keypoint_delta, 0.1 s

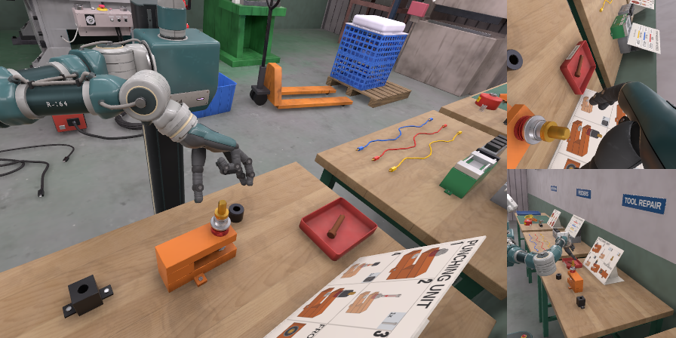R -11 371 406, 32 83 -46, 81 1 59, 96, tips 15 -8 124, 24 102 125, 6 105 125, -10 40 66, -22 39 59. Base. Camera 593, 8 61 79, 99 -14 0

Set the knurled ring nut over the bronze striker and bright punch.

R513495518508509525472508496t500513500i500488500m500489500r500500500l500500500 B500500500
